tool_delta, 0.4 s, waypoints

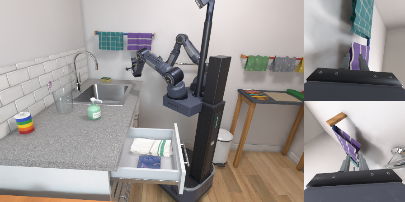R 19 241 1769, -66 -56 50, 2 66 75, 27. L -194 244 1775, -29 -72 63, -2 -66 -75, 27. Base. Camera 1451, 1 39 92, 100 -3 0

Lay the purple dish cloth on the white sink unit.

R505502579502500499500 L504498556498500499500 B500500500
